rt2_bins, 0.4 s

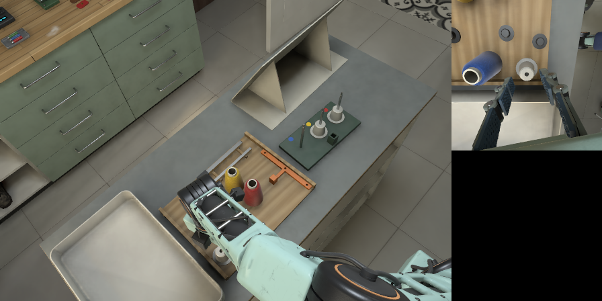R 439 184 104, 0 -1 -100, -96 -26 0, 50. Base. Camera 176 304 968, 44 -31 -84, -69 -71 -9

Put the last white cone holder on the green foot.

0 128 129 118 128 128 126 162 128 128 128
